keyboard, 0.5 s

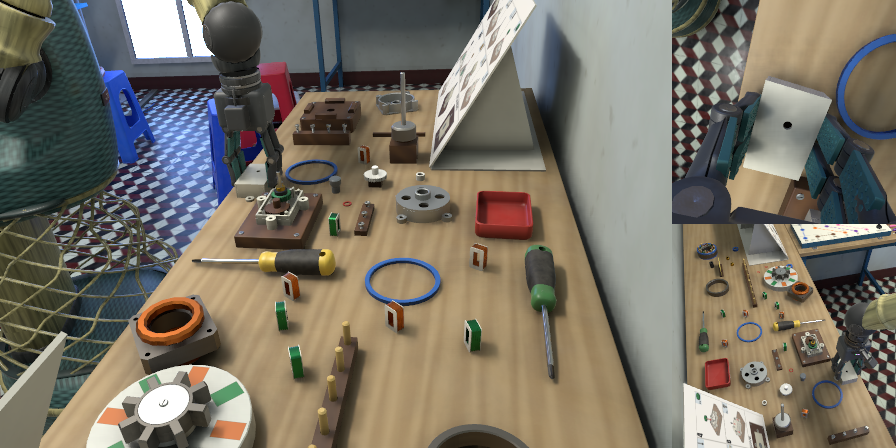R -169 394 861, 0 100 0, 98 0 -19, 51. Camera 423, -4 51 86, 100 8 0

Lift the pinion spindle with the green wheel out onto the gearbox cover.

> r1 s1 z13
